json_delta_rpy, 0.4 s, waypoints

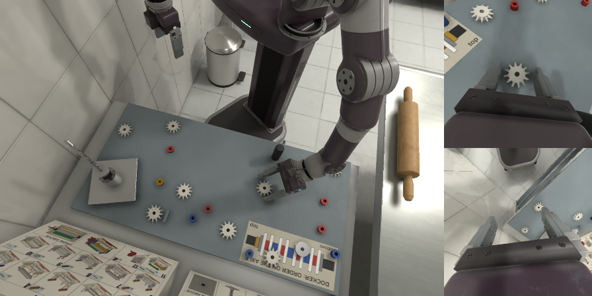R 344 -50 283, 0 0 -100, 0 100 0, 94. L 329 430 35, 67 -32 -67, -44 -90 -1, 67. Base. Camera 593 533 849, -26 -33 -91, -80 61 1

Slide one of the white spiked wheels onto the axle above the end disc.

{"right": {"position": {"x": 0.2, "y": 0.1, "z": -0.1}}, "left": {"position": {"x": -0.1, "y": -0.3, "z": 0.1}, "grip": 0.27}, "base": {"forward": 0.1, "left": 0.0, "turn_left": 0.0}}
